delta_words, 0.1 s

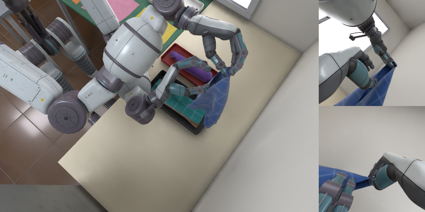R 196 550 309, 24 38 -89, 94 -31 12, 0, tips 20 53 151, 29 67 154, 6 67 153. L 149 637 330, 99 -15 -8, 0 46 -89, 37, tips 21 -29 153, 30 -86 155, 6 -87 154. Base. Camera 1047, 0 94 34, 100 0 0

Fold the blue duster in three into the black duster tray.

Rt503512496i500491497m500497499 L right 5 down 1 near 1 ccw 2t500500500i500500500m500500500 B500500500
